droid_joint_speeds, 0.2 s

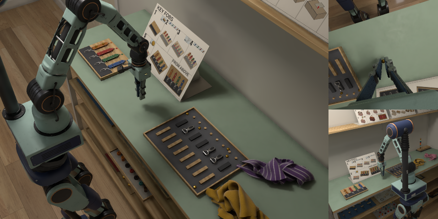R joints -1 29 6 118 -6 34 11, 447 43 926, -1 0 -100, 0 100 0, 12. Torso joints 405. Base. Camera -196 -1124 2211, 38 58 -72, 83 -55 0

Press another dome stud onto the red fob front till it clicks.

[-0.53, 0.12, 0.01, -0.25, -0.01, 0.12, 0.53, 0.95, 0.000, 0.000, 0.000, 0.00]
